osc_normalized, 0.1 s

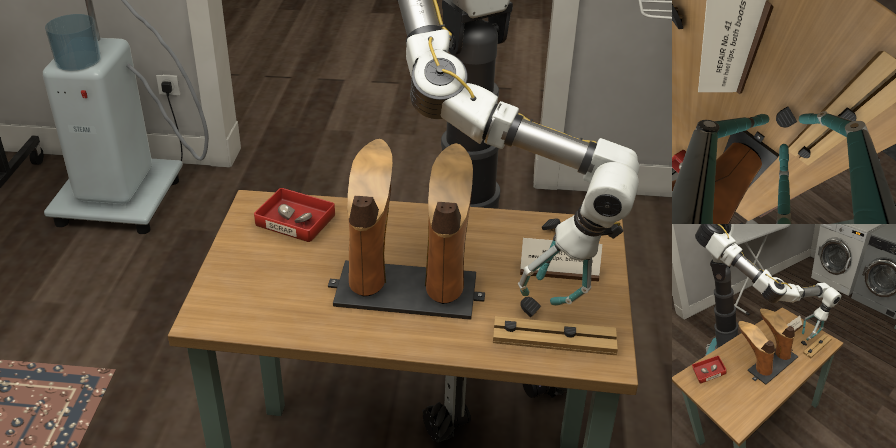R 560 -171 65, -33 -18 -93, 82 -54 -19, 52, tips 0 -33 199, 28 16 199, -28 16 199. Base. Camera 1676 -1037 1244, -75 30 -59, 40 92 -4

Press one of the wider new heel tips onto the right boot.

[-0.014, -0.003, -0.031, 0.000, 0.000, 0.000, 0.40, 0.000, 0.000, 0.000, 0.000, 0.000, 0.000, 0.000, 0.000, 0.000, 0.000, 0.000, 0.000]
